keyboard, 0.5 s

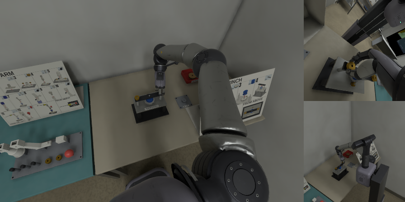R 50 574 430, 0 100 1, -6 1 -100, 17, tips 13 24 104, 20 54 105, 5 53 104, -8 36 47. Base. Head -24 57. Camera 743, 0 84 54, 100 0 0

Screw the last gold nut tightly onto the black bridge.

> r1 w1 e58 x15 index 0 -1 -1
